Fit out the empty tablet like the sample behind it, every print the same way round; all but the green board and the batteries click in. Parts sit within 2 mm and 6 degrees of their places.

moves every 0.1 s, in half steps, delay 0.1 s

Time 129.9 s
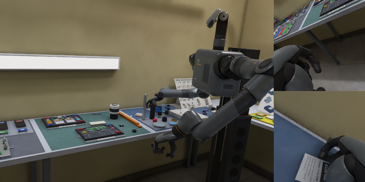C512 R542650746484598486442502582032t518513609i527581610m506543574r487540566e632586676 L538626489500600500592500462016t517476608i526431609m506456575r487460566e625522461

Rt500508501i499490501m500500498r500500498
Rt501514499i499483498m500500497r500500497
Rt501517498i499481496m500500497r500500497
R503502499t501517497i498482495m500500497r500500497
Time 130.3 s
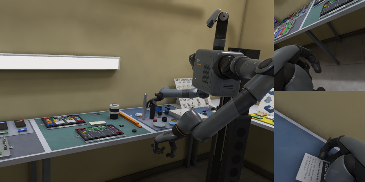C512 R542650746484598487442502582031t517514610i527580611m506543572r487540564e632586676 L539626488500600500592500462016t517476608i526431609m506456575r487460566e625522461

R503494499m500500497r500500497
R503484499m500500497r500500497
R504476500t503515497i499486496m500500497r500500497
R502470501
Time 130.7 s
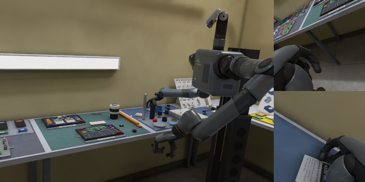C512 R542648746485598486443503582029t516515610i527578611m506543568r487540560e633585676 L538626489500600500592500462016t517476608i526431609m506456575r487460566e625522461

R500470500t503517496i499485495m500500497r500501498
R497480501
hold
Rm500501498r500501499
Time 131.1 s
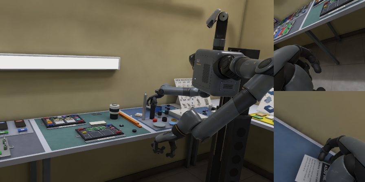C512 R542643746485598486442503582029t516515610i527578611m506544565r487541558e634584677 L538626489500600500592500462016t517476608i526431609m506456575r487460566e625522461

hold
R499498497
R494486494500498500500
R485476490500494500500
R469468477499488502500
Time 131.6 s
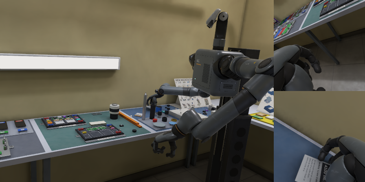C512 R541641745485598486442503581030t516515610i527578611m506545563r487542557e634584678 L538626489500600500592500462016t517476608i526431609m506456575r487460566e625522461

R455468458499482502500
R441468441499476502500
R433470430497472501500
R432474423497470501500
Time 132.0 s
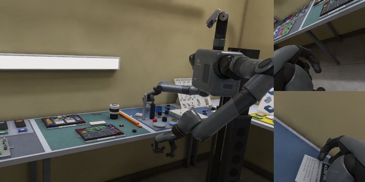C512 R531634735486598483430502571030t516515610i527578611m506545563r487542557e632583681 L539626489500600500592500462016t517476608i526431609m506456575r487460566e625522461

R433476421499468502500
R436478420499470502500
R437480419497470501500e473498522
R439478415497470501500e471498521
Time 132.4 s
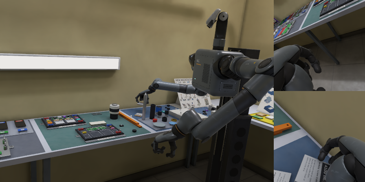C512 R517629717490597480416502554030t516515610i527578611m506545563r487542557e627583684 L539626489500600500592500462016t517476608i526431609m506456575r487460566e625522461

R444478413497470501500e468500517
R448478411497472501500
R449478409499472502500
R454478407499474502500
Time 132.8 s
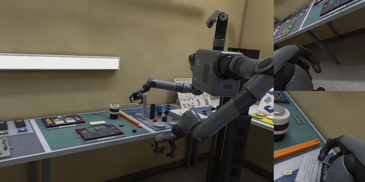C512 R505625697494597477406503534030t516515610i527578611m506545563r487542557e619584687 L538626489500600500592500462016t517476608i526431609m506456575r487460566e625522461

R457478407497474501500
R461478404498474499500
R462482402500474500500
R464486401500476500500
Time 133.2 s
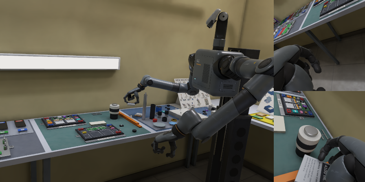C512 R497620677499597476401503515030t516515610i527578611m506545563r487542557e610585688 L538626489500600500592500462016t517476608i526431609m506456575r487460566e625522461

R465488400500478500500
R467494401500478500500
R467498401501476498500
R465504400501476498500
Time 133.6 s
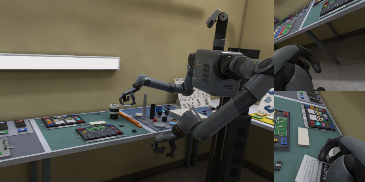C512 R490619655504597477400503497030t516515610i527578611m506545563r487542557e598587685 L538626489500600500592500462016t517476608i526431609m506456575r487460566e625522461

R463508401502478501500t504517496r500501499
R462514402502480501500
R463520403503480499500
R462526405503480499500
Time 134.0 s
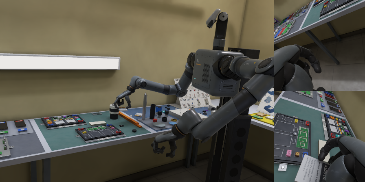C512 R482621633508598480402504481030t517515610i527578611m506545563r486543556e584589678 L538626489500600500592500462016t517476608i526431609m506456575r487460566e625522461

R461532409502482501500
R460540410502482501500
R459544415500484500500
R463546426499488502500
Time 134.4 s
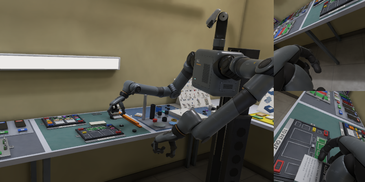C512 R474629613511598483406505467030t517515610i527578611m506545563r486543556e570589668 L538626489500600500592500462016t517476608i526431609m506456575r487460566e625522461

R468546437499490502500
R476540455500492500500
R484528471500496500500
R491514486499498502500
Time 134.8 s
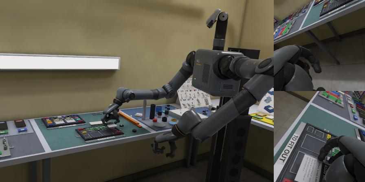C512 R467638601513598484408506460030t517515610i527578611m506545563r486543556e563587659 L538626489500600500592500462016t517476608i526431609m506456575r487460566e625522461

hold
hold
R502500501
hold
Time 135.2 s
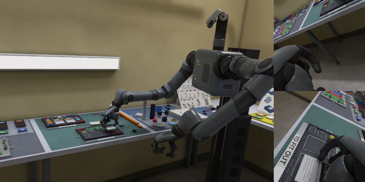C512 R467639600512598484409505460030t517515610i527578611m506545563r486543556e563588658 L538626489500600500592500462016t517476608i526431609m506456575r487460566e625522461

R500500500
R495508493
R485526476497498501500
R483530473
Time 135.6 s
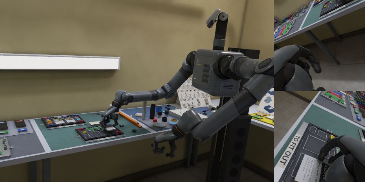C512 R466642597512598483409504459030t517515610i527578611m506545563r486543556e562587656 L539626489500600500592500462016t517476608i526431609m506456575r487460566e625522461

R490520485497500501500
R497510496
R502508501
hold
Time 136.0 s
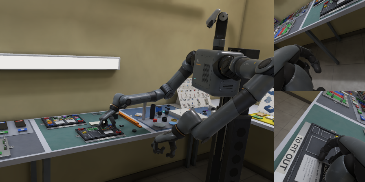C512 R464645595512598482409504459030t517515610i527578611m506545563r486543556e560587654 L538626489500600500592500462016t517476608i526431609m506456575r487460566e625522461

hold
R500500500
hold
hold
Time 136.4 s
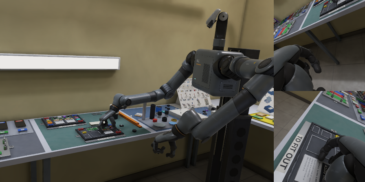C512 R464645595512598482409503459030t517515610i527578611m506545563r486543556e560587654 L538626489500600500592500462016t517476608i526431609m506456575r487460566e625522461

R501500503500498500500
R501498503
hold
R500500500
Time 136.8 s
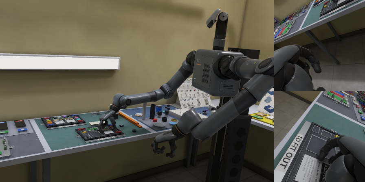C512 R464645596512598482409504458030t517515610i527578611m506545563r486543556e560587654 L538626489500600500592500462016t517476608i526431609m506456575r487460566e625522461

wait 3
Rt501509498i499492498
R500500500t500501500i500499500
Rt500499502i500501502
Rt500498503i500502503
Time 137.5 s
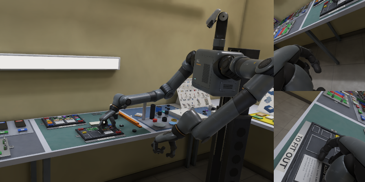C512 R464645596512598482409503458030t517515611i527578612m506545563r486543556e560587654 L538626489500600500592500462016t517476608i526431609m506456575r487460566e625522461

hold
hold
R502494501500498500500
R504484505502494501500
R510476512502488501500m500500501r500500501
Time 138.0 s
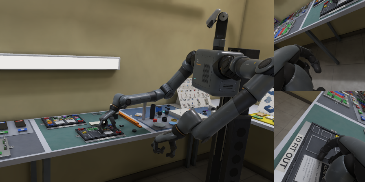C512 R464644596512598482410503457033t517513613i527580614m506545563r486543556e560587655 L538626489500600500592500462016t517476608i526431609m506456575r487460566e625522461

R516474520502478501500t500499500i500501500m500499505r500499505
R521476532503472504500t500498500i500502500m500500506
R526480541504466505500t500498500m500500506r500499505
R528482545503464504500t500498500m500500506r500499505
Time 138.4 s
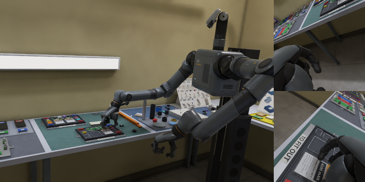C512 R468639601512598487418502442034t517512613i527581614m506544569r487542561e562585664 L538626489500600500592500462016t517476608i526431609m506456575r487460566e625522461

R530484546503464504500m500500505r500499504
R529486547502464505500r500499503
R531488548502462505500r500499502
R530486550502462505500
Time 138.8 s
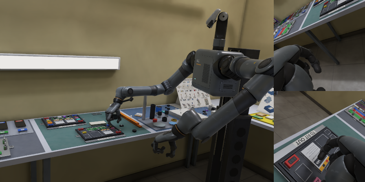C512 R474636612511599492437501422036t517510613i527582614m506544574r487540566e564582674 L538626489500600500592500462016t517476608i526431609m506456575r487460566e625522461

R526488553503464504500
R525490554503464504500
R526490557502464505500
R525490559500464504500
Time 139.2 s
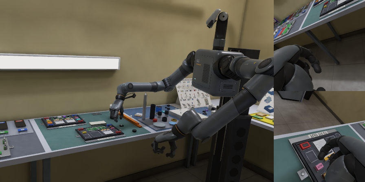C512 R480634623508600497461500408036t517510613i527582614m506544574r487540567e566578682 L538626489500600500592500462016t517476608i526431609m506456575r487460566e625522461

R524490561500464504500
R521490566499462506500
R520490568499462506500
R520490569499464506500
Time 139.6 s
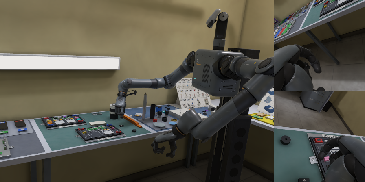C512 R485632637503600498488498401036t517510613i527582614m506544574r487540567e567573689 L538626489500600500592500462016t517476608i526431609m506456575r487460566e625522461

R520492572500464504500
R519494574499464506500
R518494573499464506500
R519496574499464506500
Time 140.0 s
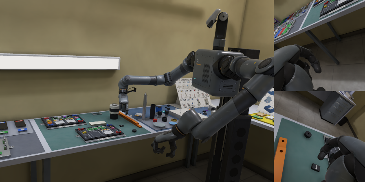C512 R489630653498600497515497401036t517510613i527582614m506544574r487540567e568569693 L538626489500600500592500462016t517476608i526431609m506456575r487460566e625522461

R519496574497464505500
R519498574497462505500
R520500572497462505500
R524502570497464505500
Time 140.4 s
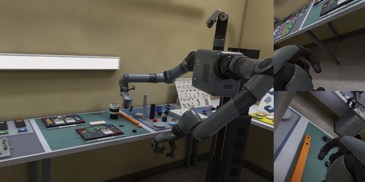C512 R493629669495600494542497409036t517510613i527582614m506544574r487540567e568565696 L538626489500600500592500462016t517476608i526431609m506456575r487460566e625522461

R526506566497464505500
R529510565496464507500
R530512563494464506500
R530516562495464504500
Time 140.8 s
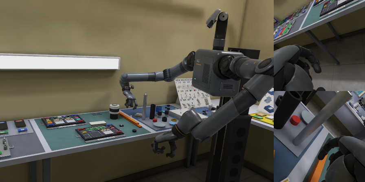C512 R498631683492599489565497424036t517510613i527582614m506544574r487540567e568563697 L538626489500600500592500462016t517476608i526431609m506456575r487460566e625522461

R530522562495464504500
R532528558495464504500
R532532551495468504500
R527532542496474503500
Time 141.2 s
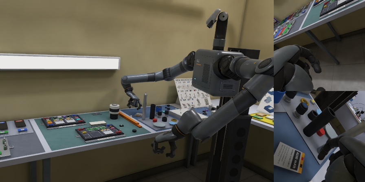C512 R505636696492598483583496444036t517510613i527582614m506544574r487540567e567562697 L538626489500600500592500462016t517476608i526431609m506456575r487460566e625522461

R521532532497480501500
R513522518500488500500
R507510508
hold
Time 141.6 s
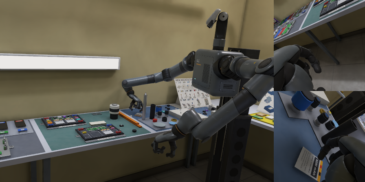C512 R509642702494598480589496455036t517510613i527582614m506544574r487540567e566563696 L538626489500600500592500462016t517476608i526431609m506456575r487460566e625522461

R500500500500500500500
hold
hold
R525520486
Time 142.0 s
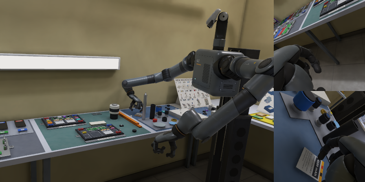C512 R509642702494598480589496455036t517510613i527582614m506544574r487540567e566563696 L538626489500600500592500462016t517476608i526431609m506456575r487460566e625522461

R547536475
R537534481
R513524493
R501520498
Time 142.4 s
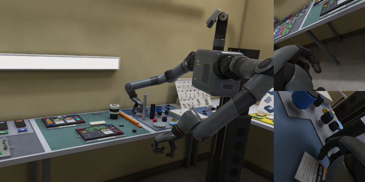C512 R516648699494598480589496455036t517510613i527582614m506544574r487540567e572566698 L539626489500600500592500462016t517476608i526431609m506456575r487460566e625522461

R498516499
Rt501499501i500500501
Rt501503497i500496497
Rt501505495i500494495
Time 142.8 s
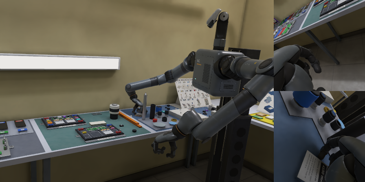C512 R516649699494598481589497455036t517511612i527582614m506544574r487540567e572566697 L539626488500600500592501462016t517476608i526431609m506456575r487460566e625522461

hold
Rt501502501i500496501
Rt500508502i499489501m500500498r500500498
R500506500t501514500i499483498m500500497r500500497
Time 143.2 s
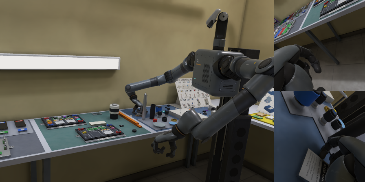C512 R516650699494598480589496455032t517514609i527581611m506544574r487540566e571566697 L539626489500600500592500462016t517476608i526431609m506456575r487460566e625522461

Rt501517499i498482497m500500497r500500497
R498502499t502517497i499483495m500500497r500500497
R498494499m500500497r500500497
R498484499m500500497r500500497
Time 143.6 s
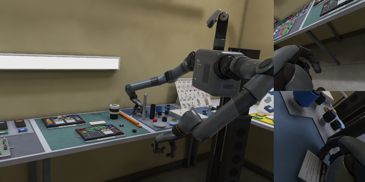C512 R516649699494598480589496455030t516515610i527579611m506544570r487540562e572566698 L539626489500600500592500462016t517476608i526431609m506456575r487460566e625522461

R500476500t503513497i499486496m500500497r500500497
R500470500t503514497m500500497r500500497
R500470500
R500480500t502516496i499485495m500500497r500501499
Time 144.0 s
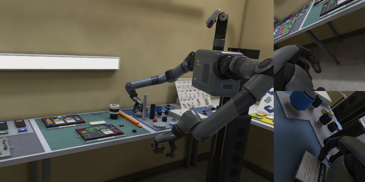C512 R516644699494598480589496455029t516515610i527578611m506544566r487540559e574564700 L538626489500600500592500462016t517476608i526431609m506456575r487460566e625522461

hold
hold
Rm500501499r500501499
R500496500500502500500
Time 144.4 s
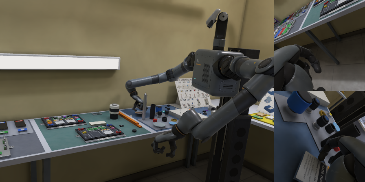C512 R516642699494598480589496455030t516515610i527578611m506545564r487541558e574563701 L538626489500600500592500462016t517476608i526431609m506456575r487460566e625522461

R496474498500506500500e505484512
R492448498500512500500t503516496r500501499
R485422494500520500500
R478406490500526500500e512446529
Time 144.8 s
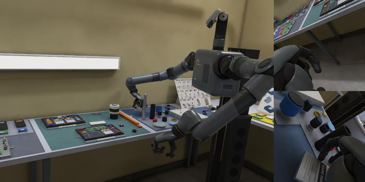C512 R514632698492598481585496447030t516515610i527578611m506545563r486542556e577559704 L538626489500600500592500462016t517476608i526431609m506456575r487460566e625522461

R472406485500532500500e507442529
R467416478500536500500
R466430470497538501500
R462442469497536501500
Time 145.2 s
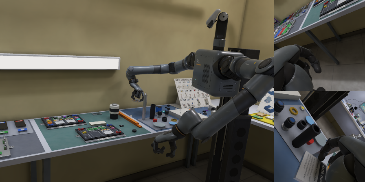C512 R507614693487598484568497427030t516515610i527578611m506545563r486543556e579549709 L538626489500600500592500462016t517476608i526431609m506456575r487460566e625522461

R462454466497536501500
R462464461499536502500
R462474457500538500500
R460482456500538500500
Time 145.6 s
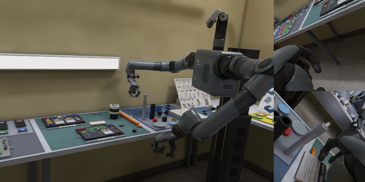C512 R499606685483598488546497411030t516515610i527578611m506545563r486543556e579548709 L538626489500600500592500462016t517476608i526431609m506456575r487460566e625522461

R459490453499536502500
R461498450499536502500
R460506447499536502500
R460512444499536502500
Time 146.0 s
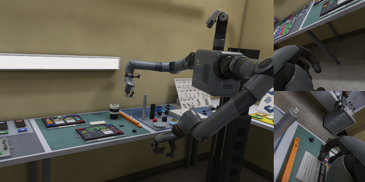C512 R490605674480598492520496402030t516515610i527578611m506545563r486543556e578550709 L538626489500600500592500462016t517476608i526431609m506456575r487460566e625522461

R461520438499538502500
R462528435501538503500
R463536430502536501500
R460542426500536500500
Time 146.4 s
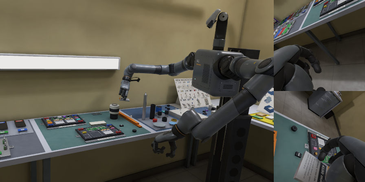C512 R482611661479598498491497400030t516515610i527578611m506545563r486543556e576555706 L539626489500600500592500462016t517476608i526431609m506456575r487460566e625522461

R462548423500538500500
R464550419500538500500
R466548416500536500500
R468546415500536500500
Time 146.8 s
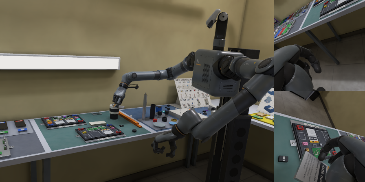C512 R474621643481598504464496407030t516515610i527578611m506545563r486543556e570563699 L538626489500600500592500462016t517476608i526431609m506456575r487460566e625522461

R468542415500536500500e478556443
R470536416500536500500
R470528416501536498500
R469524418501538498500
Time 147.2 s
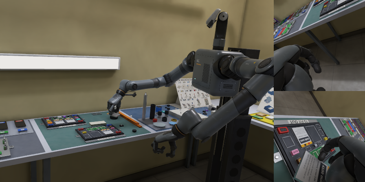C512 R467628625484598508440497420030t516515610i527578611m506545563r486543556e565574685 L538626489500600500592500462016t517476608i526431609m506456575r487460566e625522461

R468520419500538500500
R468520419500536500500
R465520418499536497500
R460522417499536497500
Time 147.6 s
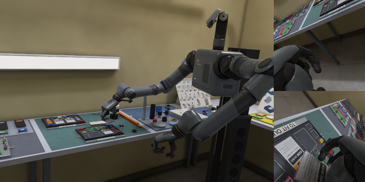C512 R460633608489599510420497440030t516515610i527578611m506545563r486543556e559582667 L539626489500600500592500462016t517476608i526431609m506456575r487460566e625522461

R457526423500532500500
R457528432502528501500
R466526450502520501500
R475520466502512501500
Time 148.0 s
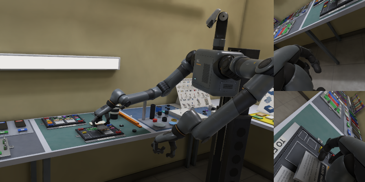C512 R451638593492599511410498457030t516515610i527578611m506545563r486543556e552581647 L538626488500600500592500462016t517476608i526431609m506456575r487460566e625522461

R488512484
R497502496500502500500
hold
hold
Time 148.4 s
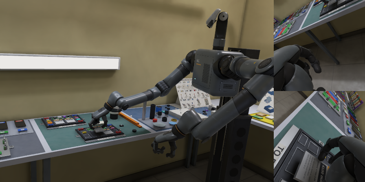C512 R450639591493599512408498460030t516515610i527578611m506545563r486543556e551580643 L538626489500600500592500462016t517476608i526431609m506456575r487460566e625522461

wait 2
R499500502
hold
R499500502
hold
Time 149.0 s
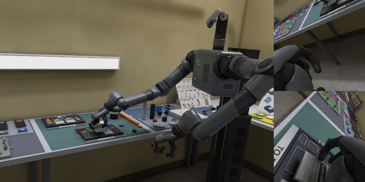C512 R450639591493599512408498460030t516515610i527578611m506545563r486543556e551580643 L538626489500600500592500462016t517476608i526431609m506456575r487460566e625522461

hold
hold
R494516481499500502500
R489530465
R490526472499500502500
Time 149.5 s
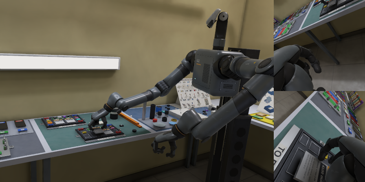C512 R448643588492599511408497460030t516515610i527578611m506545563r486543556e549579638 L539626489500600500592500462016t517476608i526431609m506456575r487460566e625522461

R494514490
R499508502
R501504503
hold
